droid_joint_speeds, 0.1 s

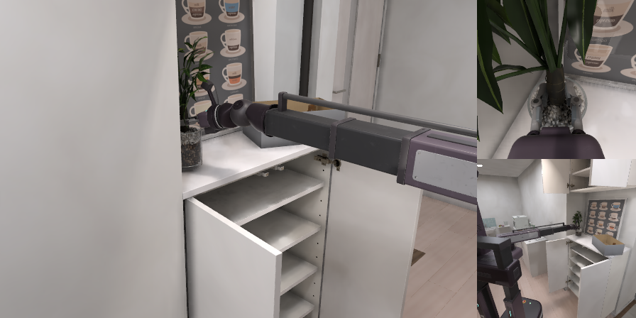R joints 45 143 175 50 -22 -52, 787 -648 140, 86 -44 -25, -46 -89 0, 25. Torso joints 815. Camera 634 598 483, 0 -94 -34, -100 0 1

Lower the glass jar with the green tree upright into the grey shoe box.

[0.00, -0.006, -0.006, -0.01, -0.01, 0.02, 1.00, 0.102]
